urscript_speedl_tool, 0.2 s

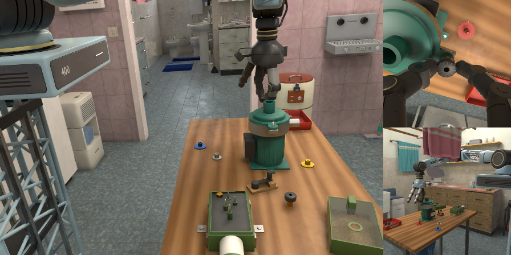R 214 298 907, 0 100 0, -23 0 97, 23, tips 0 -25 178, 30 126 156, 0 21 180, -30 126 156. Base. Camera 488, -3 39 92, 100 7 0

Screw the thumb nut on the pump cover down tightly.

speedl(in_tool([0.003, -0.002, 0.002, 0.01, 0.00, 1.56]), a=5)
rq_move(243)
set_thumb([0.000, 0.019, -0.011])
set_index([0.000, 0.000, 0.000])
set_middle([0.000, -0.024, -0.014])
set_ring([0.000, 0.000, 0.000])
set_base([0.000, 0.000, 0.00])
